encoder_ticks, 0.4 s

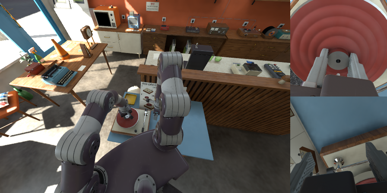R joints 28 22 36 125 -2 -3 112, 269 -299 187, 0 0 -100, -67 75 0, 94. L joints -39 48 27 81 -1 23 40, 392 -77 133, 1 0 -100, 0 -100 0, 38. Torso joints 856. Base. Camera 8 -39 922, 51 -29 -81, -49 -87 0
2364,2293,2455,3474,2029,2018,3323,94,1606,2600,2352,2971,2038,2313,2499,38,856,0,0,2048

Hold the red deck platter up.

2363,2294,2455,3473,2029,2018,3324,94,1621,2498,2341,3035,2040,2363,2481,27,856,0,0,2048
